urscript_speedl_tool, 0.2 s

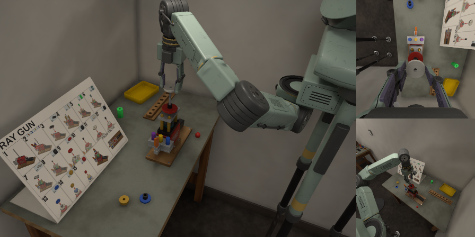R 3 498 844, 0 100 0, -93 0 38, 46. Base. Camera 1571, 4 61 79, 100 -6 0

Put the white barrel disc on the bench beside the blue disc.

speedl(in_tool([0.105, 0.020, -0.060, 0.00, 0.00, 0.00]), a=5)
rq_move(168)
set_base([0.000, 0.000, 0.00])
